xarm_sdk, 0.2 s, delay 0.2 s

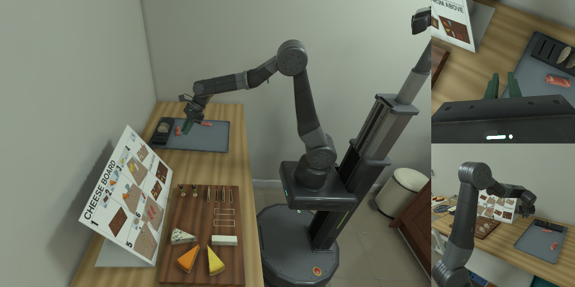R 665 -106 136, 45 25 -86, 47 -88 0, 17. Base. Camera 516 774 782, 0 -78 -63, -100 -2 2
arm.set_servo_cartesian([665.5, -106.3, 136.4, -179.7, -30.7, 28.2])
arm.set_gripper_position(130)
base.move(0.0, 0.0, 0.0)

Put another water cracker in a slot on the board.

arm.set_servo_cartesian([733.3, -200.5, 138.9, -180.2, -31.0, 5.5])
